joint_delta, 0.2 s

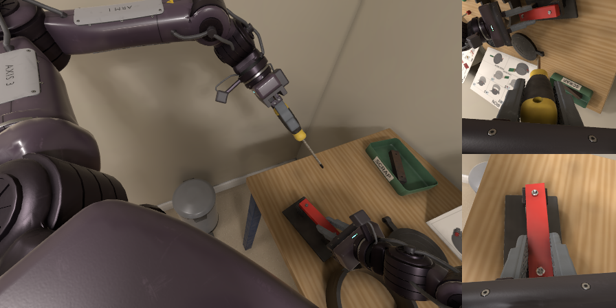R joints 65 59 -100 123 -23 -21 -125, 414 -47 932, 35 58 -74, 93 -32 19, 25. L joints 111 69 -107 111 -49 37 109, 478 147 1149, 6 -73 -68, 65 55 -53, 33. Torso joints 805. Base. Camera 114 44 1507, 47 35 -81, 60 -80 0

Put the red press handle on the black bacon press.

R487505496496530509478476 L500500500500500500500468 B500500500
